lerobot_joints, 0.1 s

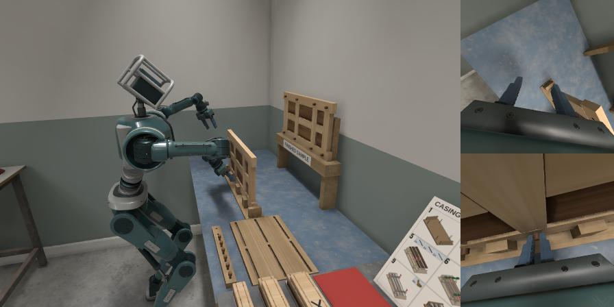R joints 85 -1 -114 95 43 -78 112, 469 70 55, 64 -1 -77, -1 -100 1, 11. L joints 87 86 -63 121 84 -95 79, 407 401 294, 40 10 -91, 66 -72 21, 59. Torso joints 333. Base. Camera 175 -1278 692, 19 92 -33, 98 -22 -3
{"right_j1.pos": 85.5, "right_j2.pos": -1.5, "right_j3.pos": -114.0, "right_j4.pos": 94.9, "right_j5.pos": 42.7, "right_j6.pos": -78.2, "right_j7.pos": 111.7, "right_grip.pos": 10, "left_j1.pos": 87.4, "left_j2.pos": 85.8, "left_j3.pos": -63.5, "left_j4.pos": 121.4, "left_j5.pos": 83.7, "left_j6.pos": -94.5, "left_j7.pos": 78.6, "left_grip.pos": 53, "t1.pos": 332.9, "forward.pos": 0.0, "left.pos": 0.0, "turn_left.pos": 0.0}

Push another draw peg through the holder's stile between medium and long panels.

{"right_j1.pos": 85.4, "right_j2.pos": -1.4, "right_j3.pos": -113.9, "right_j4.pos": 94.8, "right_j5.pos": 42.7, "right_j6.pos": -78.1, "right_j7.pos": 111.6, "right_grip.pos": 20, "left_j1.pos": 87.3, "left_j2.pos": 85.8, "left_j3.pos": -63.5, "left_j4.pos": 121.4, "left_j5.pos": 83.7, "left_j6.pos": -94.5, "left_j7.pos": 78.6, "left_grip.pos": 53, "t1.pos": 332.9, "forward.pos": 0.1, "left.pos": 0.0, "turn_left.pos": 0.0}
